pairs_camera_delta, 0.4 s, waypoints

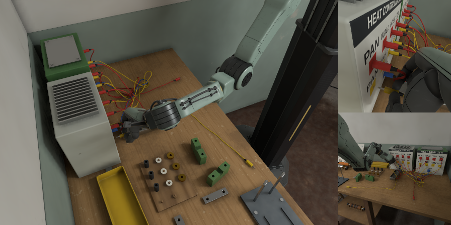R -161 85 906, -41 71 57, -33 -70 64, 0, tips 22 44 129, 25 67 131, 8 54 76, -14 52 67. Base. Camera 827, -1 -67 -74

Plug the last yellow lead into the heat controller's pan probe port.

position x=-1 y=+2 z=+0 rotation rx=-0.2 ry=-0.1 rz=-0.1 thumb thumb_x=+1 thumb_y=+10 thumb_z=-5 index index_x=+2 index_y=-11 index_z=-6 middle middle_x=+0 middle_y=-1 middle_z=+0 ring ring_x=+0 ring_y=+0 ring_z=-1 | base forward=+0 left=+0 turn_left=+0.0
